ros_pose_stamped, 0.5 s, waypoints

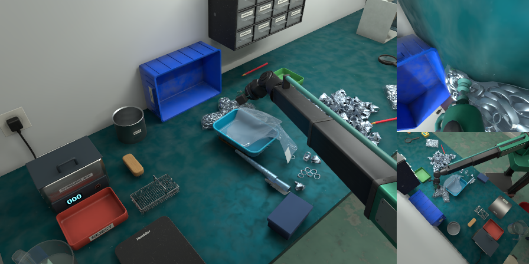R 960 454 13, 16 72 -68, -31 -61 -73, 40. Camera -63 425 798, 73 12 -68, 13 -99 -4
pose: {position: {x: 0.9601, y: 0.4540, z: 0.0130}, orientation: {x: -0.898, y: 0.179, z: -0.010, w: 0.402}}
gripper: {position: 0.0400}

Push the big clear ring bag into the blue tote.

pose: {position: {x: 0.9616, y: 0.5115, z: 0.0135}, orientation: {x: -0.889, y: 0.179, z: -0.009, w: 0.421}}
